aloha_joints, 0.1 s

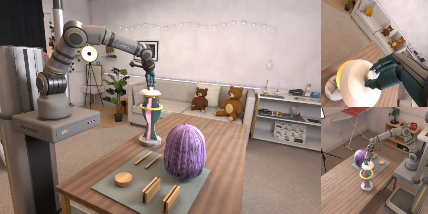R joints 7 32 60 89 2 49 -54, 376 364 359, -1 0 -100, -9 100 0, 23, tips 12 24 106, 19 59 107, 3 60 107. Torso joints 584. Base. Camera 874 -575 522, -40 88 -25, 90 42 5
[0.121, 0.561, 1.042, 1.556, 0.039, 0.858, -0.938, 0.29, 0.012, 0.024, 0.106, 0.019, 0.059, 0.107, 0.003, 0.060, 0.107, 0.584, 0.000, 0.000, 0.000]

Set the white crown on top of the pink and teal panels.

[-0.021, 0.619, 0.981, 1.499, -0.018, 0.813, -0.870, 0.11, 0.012, 0.040, 0.102, 0.018, 0.051, 0.105, 0.003, 0.053, 0.106, 0.584, 0.000, 0.000, 0.000]
